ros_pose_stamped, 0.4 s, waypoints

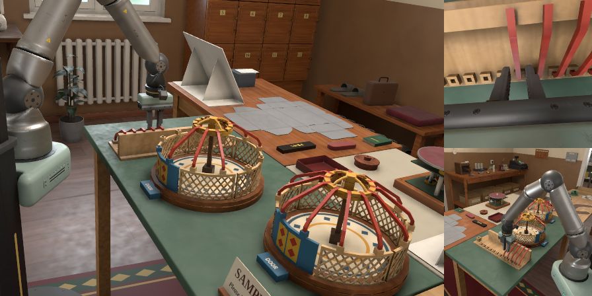R 387 -261 45, 0 0 -100, -64 77 0, 22. Base. Camera -963 -712 596, 91 14 -39, 19 -98 10
pose: {position: {x: 0.3867, y: -0.2610, z: 0.0448}, orientation: {x: 0.341, y: -0.940, z: 0.001, w: 0.002}}
gripper: {position: 0.0220}
base: {forward: 0.0000, left: 0.0000, turn_left: 0.000}

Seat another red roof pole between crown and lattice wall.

pose: {position: {x: 0.3868, y: -0.2606, z: 0.0273}, orientation: {x: 0.339, y: -0.941, z: 0.001, w: 0.000}}
